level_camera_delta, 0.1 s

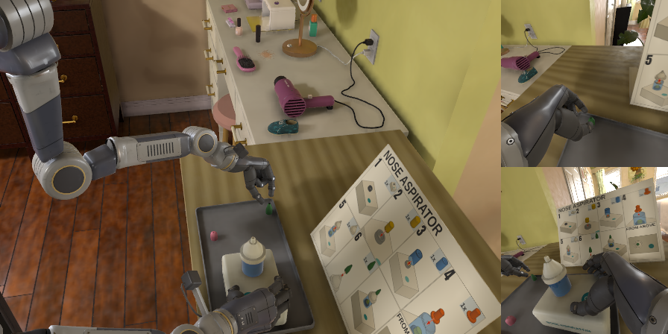R 21 773 559, 7 57 82, 98 -20 5, 71, tips 15 4 124, 21 90 125, 4 89 125, -13 89 122, -22 82 109. L 47 802 855, 35 88 -32, -68 0 -74, 10, tips 15 -29 124, 15 -64 125, 6 -44 74, -10 -40 66, -21 -39 59. Base. Camera 861, 1 64 77, 100 -1 0

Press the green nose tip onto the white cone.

R497505501501500502501t500501500i500500500m500500500r500499500l494496501 L508516496500500500499t500500500i500500500m500500500r500500500l500500500 B500500500
